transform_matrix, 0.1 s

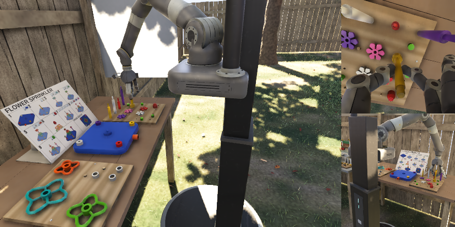R 598 -286 87, 0 0 -100, 34 -94 0, 9, tips 0 -17 175, 30 103 174, 0 15 177, -30 103 174. Base. Camera -104 833 559, 32 -84 -43, -94 -33 -5
matrix: 0.940 0.341 0.001 0.598 0.341 -0.940 0.000 -0.286 0.001 0.000 -1.000 0.087; gripper: 0.009; thumb: 0.000 -0.017 0.175; index: 0.030 0.103 0.174; middle: 0.000 0.015 0.177; ring: -0.030 0.103 0.174
base: 0.000 0.000 0.000

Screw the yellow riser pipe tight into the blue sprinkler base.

matrix: 0.940 0.341 0.001 0.598 0.341 -0.940 0.001 -0.286 0.002 -0.001 -1.000 0.119; gripper: 0.000; thumb: 0.000 0.010 0.161; index: 0.030 0.109 0.169; middle: 0.000 -0.026 0.152; ring: -0.030 0.109 0.169
